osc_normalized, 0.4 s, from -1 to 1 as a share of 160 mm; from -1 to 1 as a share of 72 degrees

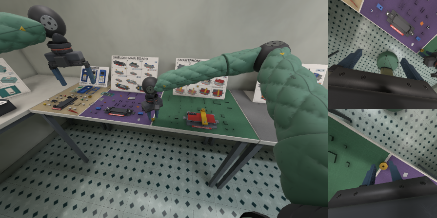R 643 -36 37, 0 0 -100, -42 91 0, 36. L 670 286 278, 0 0 -100, 0 -100 0, 110. Base. Camera 147 -13 485, 78 -14 -62, -17 -98 0

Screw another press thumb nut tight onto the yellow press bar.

[0.044, 0.020, -0.018, -0.003, -0.005, 0.161, 0.35, 0.000, 0.000, 0.000, 0.000, 0.000, 0.000, -1.00, 0.000, 0.000, 0.000]
